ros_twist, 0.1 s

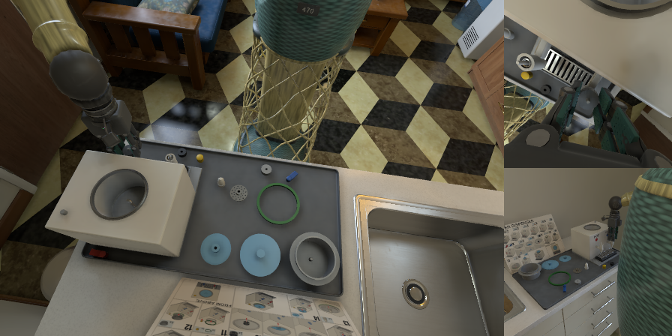R 658 -375 148, 4 0 -100, 36 -93 1, 31. Base. Camera 919 -3 708, -46 -6 -88, -24 97 6

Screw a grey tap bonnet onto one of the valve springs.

twist: {linear: {x: 0.000, y: 0.000, z: 0.000}, angular: {x: 0.07, y: 0.01, z: -1.93}}
gripper: {position: 0.028}
cmd_vel: {linear: {x: 0.000, y: 0.000}, angular: {z: 0.00}}
